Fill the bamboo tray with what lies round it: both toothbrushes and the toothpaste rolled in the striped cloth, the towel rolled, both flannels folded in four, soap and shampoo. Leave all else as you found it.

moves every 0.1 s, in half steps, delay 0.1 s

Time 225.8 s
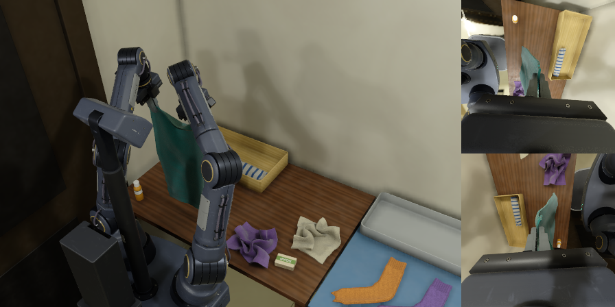C539 R465724569515596522445527421004e484705493 L424725596515596522554473580003e406707517

hold
hold
hold
hold
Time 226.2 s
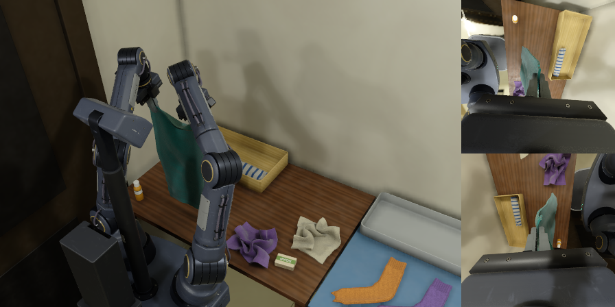C539 R465724569515596522445527421004e484705493 L424725596515596522554473580003e406707517

hold
hold
hold
hold
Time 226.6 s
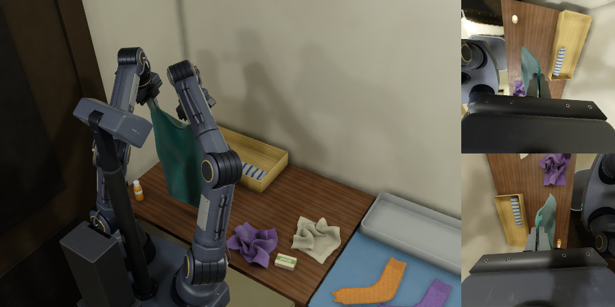C539 R465724569515596522445527421004e484705493 L424725596515596522554473580003e406707517

hold
hold
hold
hold
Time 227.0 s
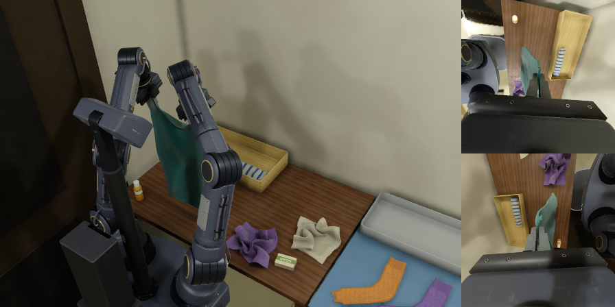C539 R465724569515596522445527421004e484705493 L424725596515596522554473580003e406707517

hold
hold
hold
hold
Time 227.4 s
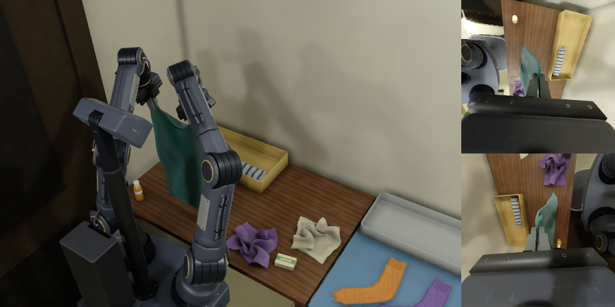C539 R465724569515596522445527421004e484705493 L424725596515596522554473580003e406707517

hold
hold
hold
hold
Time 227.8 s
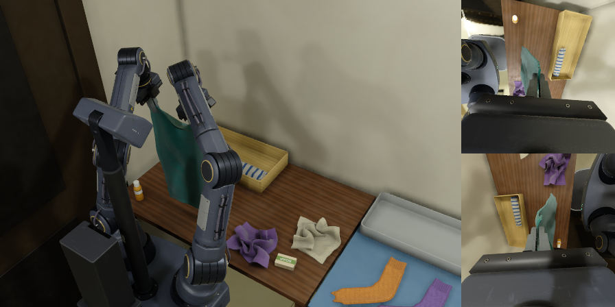C539 R465724569515596522445527421004e484705493 L424725596515596522554473580003e406707517

hold
hold
Le521506502
Le551514506
Le571522511
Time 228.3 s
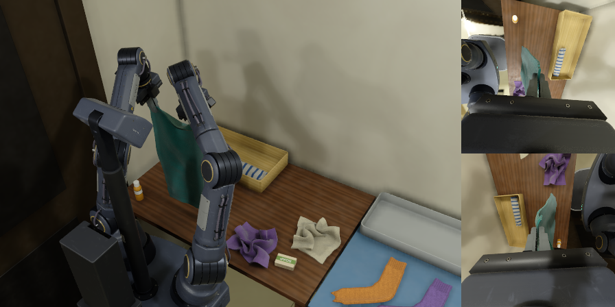C539 R465724569515596522445527421004e484706493 L424724596515596522554473580003e407707517

Le573524518
Le572526523
R495502493498500501500 L497502495e551522518
R492510488 L492506491e518510497
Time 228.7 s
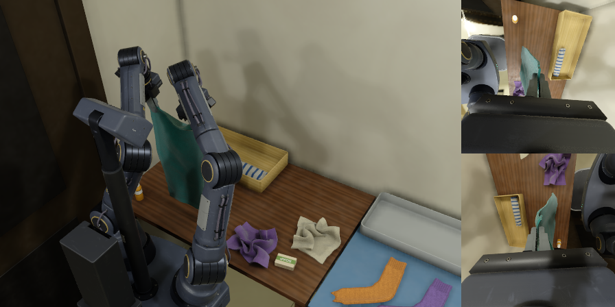C539 R466724569515596522445527421004e484705493 L424724596515596522554473580003e422712520

R486522480 L484514484502502499500e496504476
R482534471 L477522477505502497500
R480542465 L472530473505500497500
R479548463 L472536473506500498500
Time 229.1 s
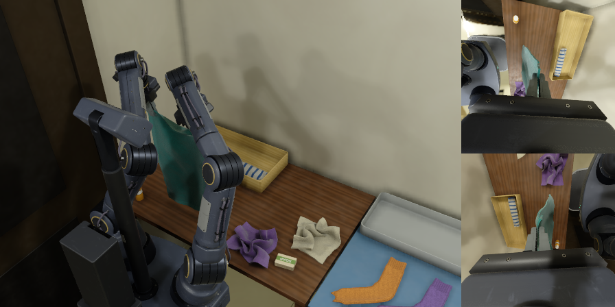C539 R463729566515597521445526421004e485705489 L422728594516596523554472579003e423714516

R481552469499498503500 L476538475506500498500e509518460
R484550477 L482536481505500497500e517520469
R492542488498500501500 L490534492505500497500e517518479
R500538500 L498536504505500497500e514514485
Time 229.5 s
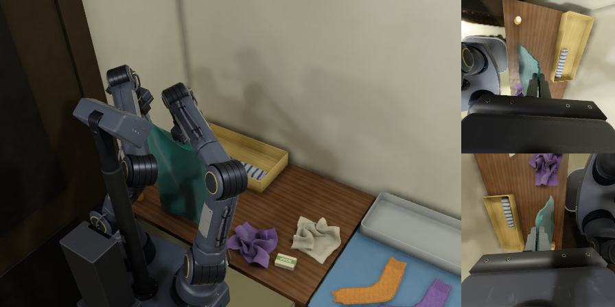C539 R460739559514597521445526420004e488705481 L417735589519595527554467578003e425718508

R509536513 L508534512505502497500
R515536521 L515532521505502497500
R518534526 L518532526
R519534528 L519534528505500497500
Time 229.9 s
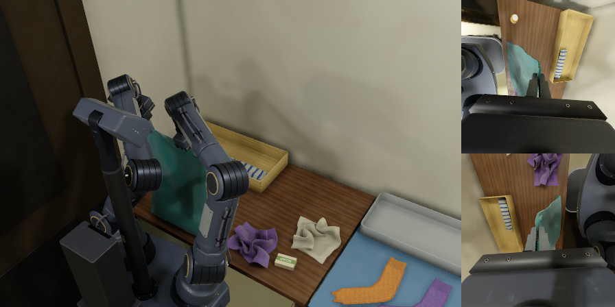C539 R461747562514597521445525420004e488705481 L418743592521593530553464576003e428720506

R517534525 L515536526
R511536516 L513536518505500497500
R506538508 L506538508
R500542500 L500542500505500497500
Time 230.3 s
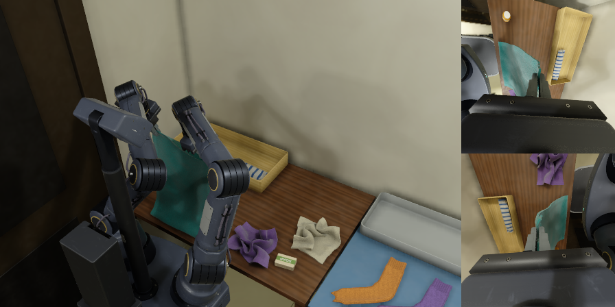C539 R465755567514597521445525420004e489705484 L422750597523592532553461576003e430721507

R495544493 L495546493505500497500e512518482
R492550488 L492552488505500497500
R491554487 L490554485504500499500
R490556485 L488554486503500498500
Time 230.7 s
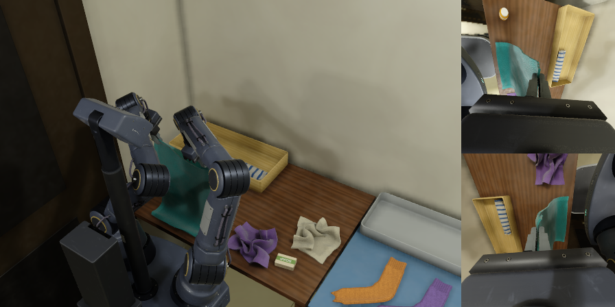C539 R465765566514597521445525420004e489706483 L422761597524591535552458574003e432724504

R489556484 L487554485503500498500
R489550484 L489552484503500498500
R489546484 L490548485504500499500e507516483
R488540486 L491540487503500498500e516518491
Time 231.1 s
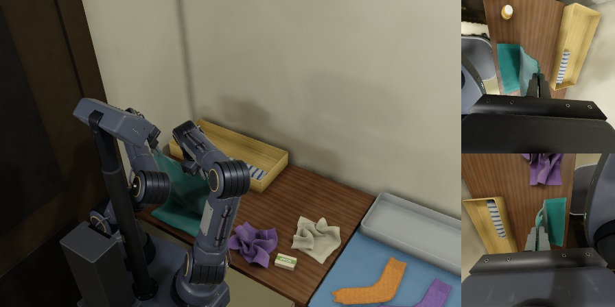C539 R463776564514597521445525420004e489705483 L420772594526589537551455573003e433727500

R490534490 L490532490e520518498
R494522492 L493520493e513510498
R495510493 L497510495
R497504495 L498504497
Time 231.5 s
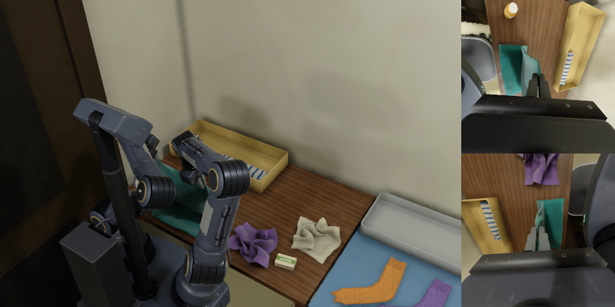C539 R461784562514597521445525420004e489705483 L418779592526589538551454573003e436730499

hold
L499498498502500499500
L499498498
hold
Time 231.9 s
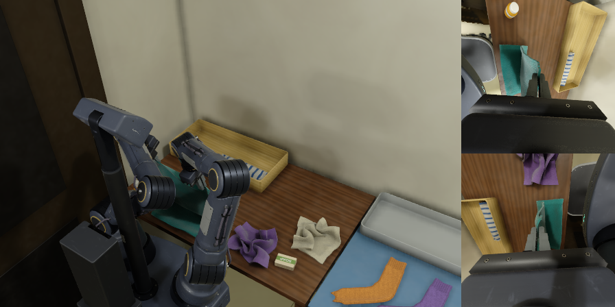C539 R461784561514597521445525420004e489705483 L418780591527589538550454573003e436730498

hold
hold
hold
hold
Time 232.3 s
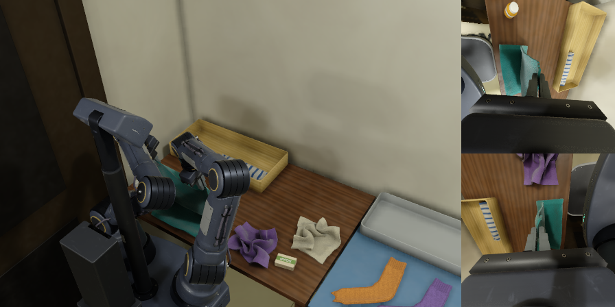C539 R461784561514597521445525420004e489705483 L418780591527588538550453573003e436730498

hold
hold
hold
hold
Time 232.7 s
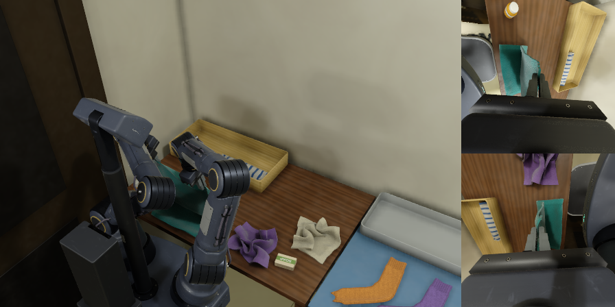C539 R461784561514597521445525420004e489705483 L418780591527588538550453573003e436730498

hold
hold
hold
hold
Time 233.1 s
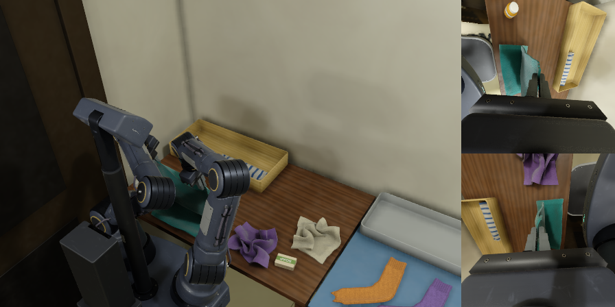C539 R461784561514597521445525420004e489705483 L418780591527588538550453573003e436730498

R500500500 L497500499
R501510502 L499510503502500499500
R505522507 L503522505
R506538513 L508536512505500497500
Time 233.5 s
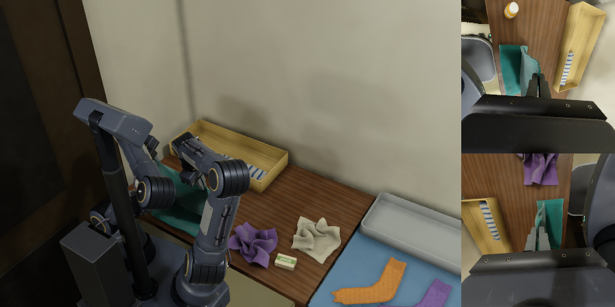C539 R461785561514597521445525420004e489705484 L418780592527588538550453573003e436730498

R511548516 L509548516507500495500
R514552520498500501500 L511554519508498497500e512504514
R515554521 L513554523508498497500e515502521
R516548523 L516548523505500497500e514496527
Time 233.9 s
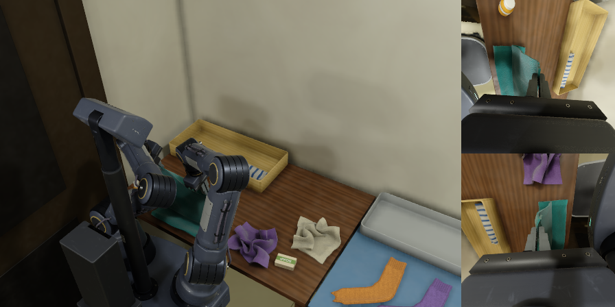C539 R464794565514597520445525420004e489706490 L420790595529586542549450571003e437730500

R518544526498500501500 L518544526505500497500e510492532
R522540531 L522540531505500497500e510494539
R524540535 L522538536507500495500e514494544
R527540539498500501500 L526540541507500495500e517496549
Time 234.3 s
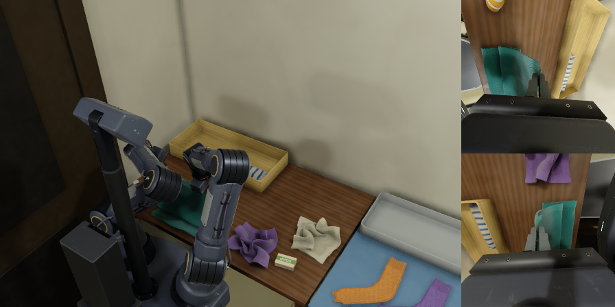C539 R468804571513597519445523420004e490708499 L424800601530584544548446570003e440729507

R526538541 L528538541507500495500e518500551
R528538541498500501500 L530538543e522506553
R528536541 L530536543505500497500e525510553
R527534539498500501500 L528534541507500495500e516506552
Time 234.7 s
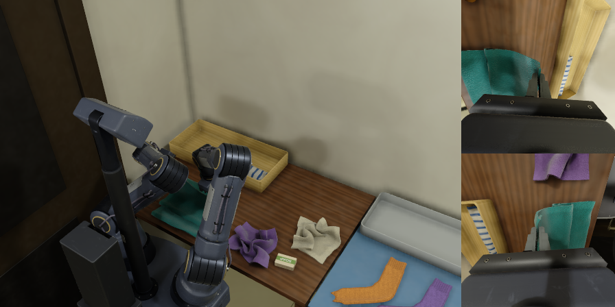C539 R474813580513598518445522420004e491712509 L430808610532582547546443568003e444729518

R527534539 L527534539507500495500e503494554
R528534541498500501500 L526532538507500495500e504498551
R528532541498500501500 L527530539507500495500e516514547
R528532541497500502500 L528528541505500497500e527528542
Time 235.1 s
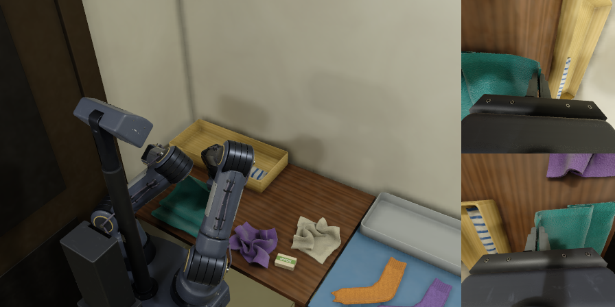C539 R480820588512598517445521419004e493717518 L436816618534579550545439565003e446729529

R530530543 L528526541505500497500
R528530541498500501500 L526526538507502495500e515520543
R525528536498500501500 L523526533507502495500e505510543
R518526526 L515526526507500495500e508514536
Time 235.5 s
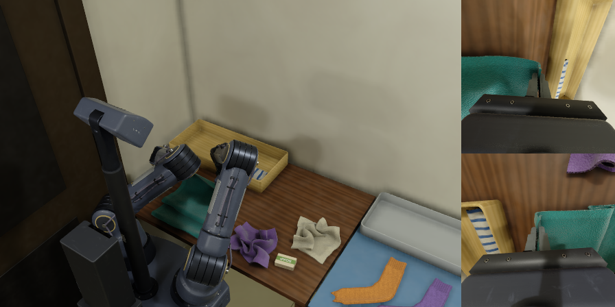C539 R486827597511598515444519419004e496724526 L442822627536577553544436563003e451735537

R513522518498500501500 L511528516505500497500
R506522508 L504532502505500497500e516526523
R503520501 L497536492505500497500e512520521
R499520498 L490538485507500495500e515526519
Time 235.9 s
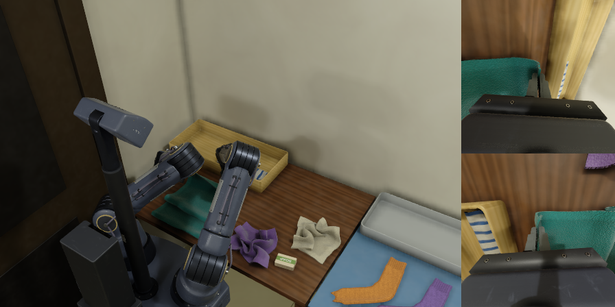C539 R489832602510598514444517419004e498729531 L445829631538574556542433561003e453738543

R500518500 L486538480505500497500e515528519
R500514500 L487530482503500498500e511520516
R499508498 L491522487503500498500e506512515
hold
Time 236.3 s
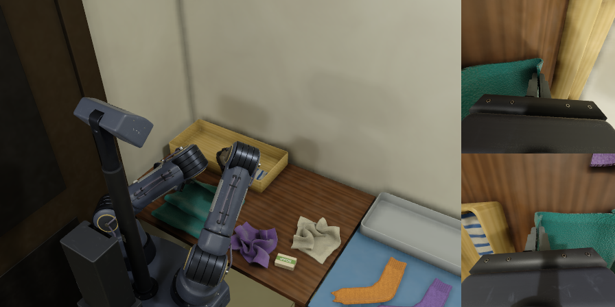C539 R489836602510598514444518419004e498731533 L443836628540571558540430559003e455743547

L498502497
R499498498
hold
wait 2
L498500497503500498510
